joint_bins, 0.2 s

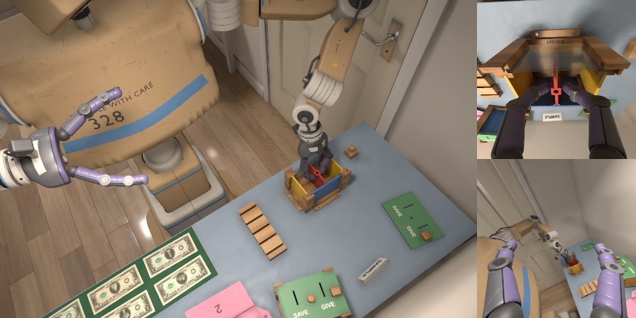R joints 73 48 -34 143 -45 4 -132, 280 -30 1349, 15 98 -14, 89 -20 -41, 126, tips 0 -74 146, 0 74 147. L joints 84 65 -124 123 -41 -36 45, 318 366 874, 31 0 -95, -3 100 -1, 19, tips 0 18 146, 0 -18 146. Torso joints 595. Base. Camera 656 15 1770, -49 17 -86, 50 86 -11

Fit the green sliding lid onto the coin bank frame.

128 128 128 128 128 128 128 255 128 128 128 128 128 128 128 127 128 127 128 128 128 45 128 128 128 128 127 128 128 128 128 128
